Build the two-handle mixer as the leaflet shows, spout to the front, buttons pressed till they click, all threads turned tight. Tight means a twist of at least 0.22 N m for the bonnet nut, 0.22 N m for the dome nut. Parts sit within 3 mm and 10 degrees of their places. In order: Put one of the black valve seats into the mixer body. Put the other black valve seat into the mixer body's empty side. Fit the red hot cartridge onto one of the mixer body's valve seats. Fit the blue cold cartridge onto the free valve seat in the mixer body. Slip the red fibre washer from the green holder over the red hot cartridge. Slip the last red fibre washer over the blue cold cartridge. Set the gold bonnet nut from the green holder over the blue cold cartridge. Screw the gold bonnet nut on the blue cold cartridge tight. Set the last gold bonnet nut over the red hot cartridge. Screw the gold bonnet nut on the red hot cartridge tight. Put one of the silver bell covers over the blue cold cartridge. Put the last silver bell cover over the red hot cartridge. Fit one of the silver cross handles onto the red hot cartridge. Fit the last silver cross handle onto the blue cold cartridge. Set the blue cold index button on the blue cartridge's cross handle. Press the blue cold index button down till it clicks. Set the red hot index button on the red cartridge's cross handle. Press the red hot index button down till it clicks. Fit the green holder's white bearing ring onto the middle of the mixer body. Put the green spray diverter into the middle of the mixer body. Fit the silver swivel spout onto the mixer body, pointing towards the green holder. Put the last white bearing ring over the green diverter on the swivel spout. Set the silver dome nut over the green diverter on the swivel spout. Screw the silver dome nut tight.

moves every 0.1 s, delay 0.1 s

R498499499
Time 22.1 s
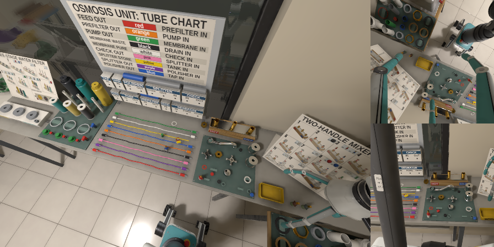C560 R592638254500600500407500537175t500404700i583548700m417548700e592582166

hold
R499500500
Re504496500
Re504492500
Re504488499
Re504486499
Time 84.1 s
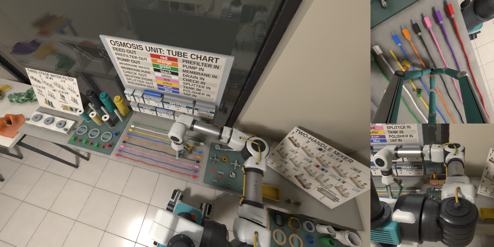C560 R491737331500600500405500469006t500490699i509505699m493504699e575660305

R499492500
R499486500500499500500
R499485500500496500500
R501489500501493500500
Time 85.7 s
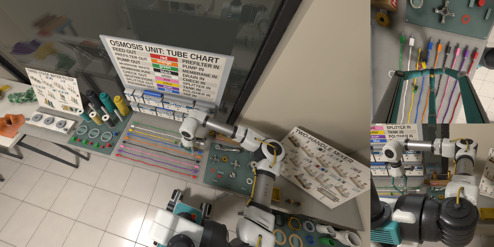C560 R508727334501600502453503412006t500489699i508505699m493504699e589654300

R525493504501474498500
R526493504501475498500
R526493505500475498500
R527493505500475499500
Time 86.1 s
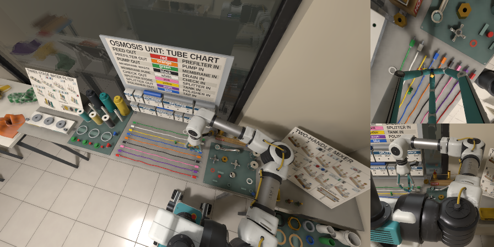C560 R517725336502600504480504402006t500489699i508505699m493504699e595653296

R527493505500475499500
R527493505501475499500
R527493505501475499500t500511496i487491494m513492495
R527493505501475499500
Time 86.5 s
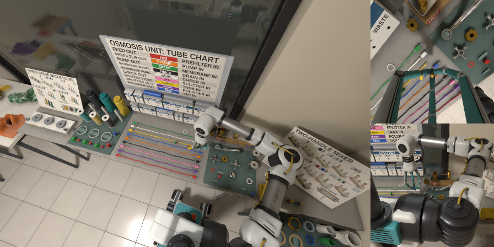C560 R525723337502600505505505400006t500490699i508505699m493504699e602652292

R528493505501474499500
R528493504500474499500
R528493505500475499500
R528494505500475499500
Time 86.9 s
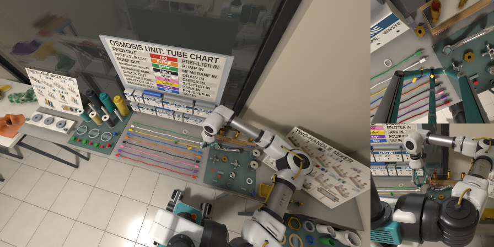C560 R536721339501600506536505407006t500490699i509504699m493504699e608652287

R528494505501475499500
R528494505501475499500e518497483
R528494504501475499500
R528493505501474498500
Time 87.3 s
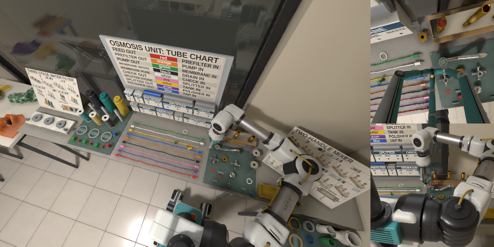C560 R545720341500600507561505421006t500490699i509504699m493504699e613651281

R529494505501474498500
R528493505501474499500
R528494505500475499500
R528494505500475499500
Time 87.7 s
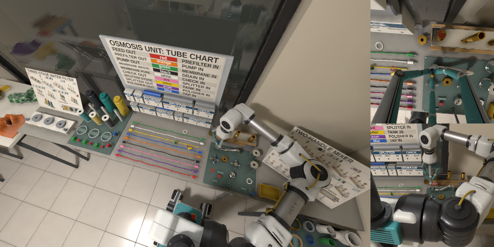C560 R555718343499600507581505442006t500490699i509504699m493504699e618651276

R528494505501475499500
R528494505501475499500
R528494505501475499500
R528494505501475499500
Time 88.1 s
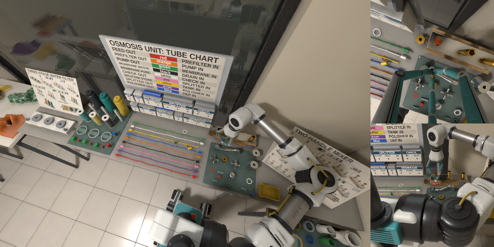C560 R564716345498600508594505467006t500490699i509504699m493504699e622651272

R528495505500474499500
R528495505500474498500
R528495505500474498500
R528494505501475499500
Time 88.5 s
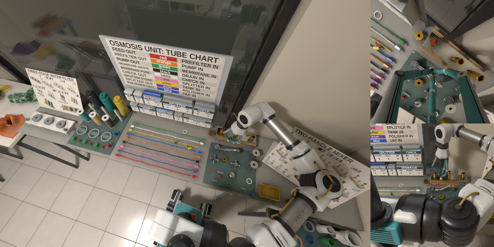C560 R573715346497600507600503495006t500490699i509504699m493504699e624652268

R528494505501475499500
R528495505501475499500
R527495505501475499500
R527495505501475499500
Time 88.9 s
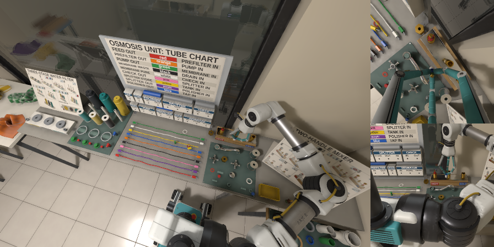C560 R581714348496600507598503520006t500490699i509504699m493504699e626652265

R526495505501474499500
R526496505501474498500
R526496505500474498500
R526496505500475498500e502497496
